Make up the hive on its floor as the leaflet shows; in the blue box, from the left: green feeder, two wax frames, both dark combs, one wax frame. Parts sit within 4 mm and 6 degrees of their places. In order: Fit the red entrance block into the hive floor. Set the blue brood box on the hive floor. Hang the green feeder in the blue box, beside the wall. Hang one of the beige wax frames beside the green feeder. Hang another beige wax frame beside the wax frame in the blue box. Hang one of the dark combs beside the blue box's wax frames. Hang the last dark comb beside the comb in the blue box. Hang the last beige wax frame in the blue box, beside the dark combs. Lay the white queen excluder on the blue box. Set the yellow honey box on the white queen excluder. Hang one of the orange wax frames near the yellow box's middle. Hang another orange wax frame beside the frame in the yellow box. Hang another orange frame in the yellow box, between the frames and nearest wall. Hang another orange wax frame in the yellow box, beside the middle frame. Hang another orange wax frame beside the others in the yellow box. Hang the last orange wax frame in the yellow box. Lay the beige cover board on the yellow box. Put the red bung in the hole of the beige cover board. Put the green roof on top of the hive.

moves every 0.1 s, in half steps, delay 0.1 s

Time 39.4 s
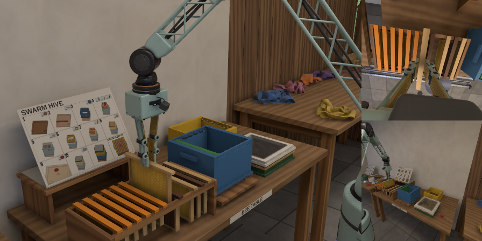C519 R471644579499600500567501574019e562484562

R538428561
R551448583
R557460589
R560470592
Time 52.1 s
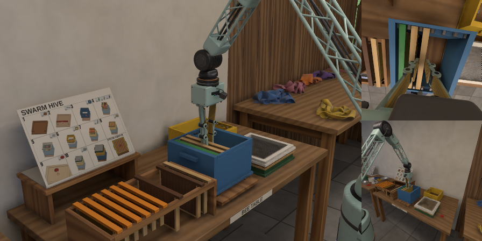C519 R525660660500600500567500574025e583486609

R497468494
R483456473
R464456445
R447466420
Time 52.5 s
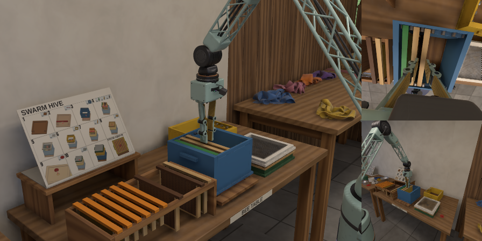C519 R524654658500600500567500574025e585483605

R441478410
R438492407
R437500404
R437514404
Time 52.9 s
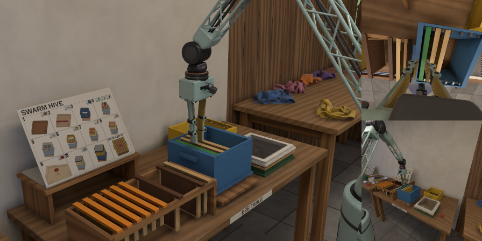C519 R512649640501600501568499574025e581480594

R438522407
R440526408
R438526407
R438528407
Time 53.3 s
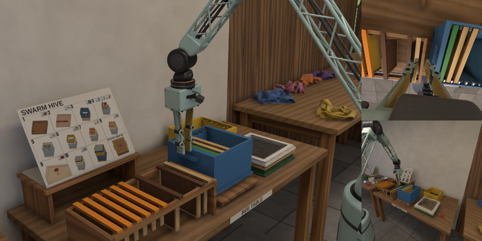C519 R500652621501600501567498574025e572482584

R438530407
R440528408
R441528410
R449526421
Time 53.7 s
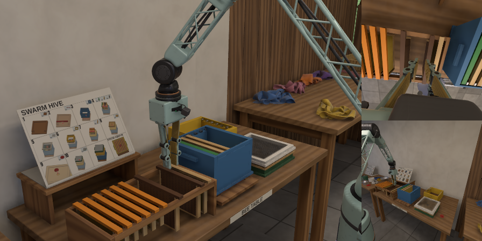C519 R487658601502600501567498574025e562487575

R457520435
R470514455
R481510472
R493506487
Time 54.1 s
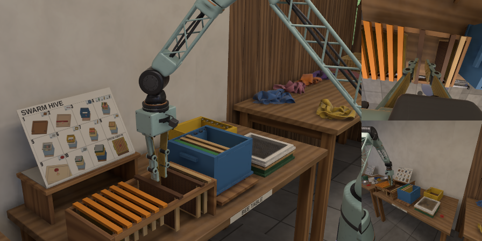C519 R478662588502600501567498574025e554491568

hold
hold
R500500500
R500502500
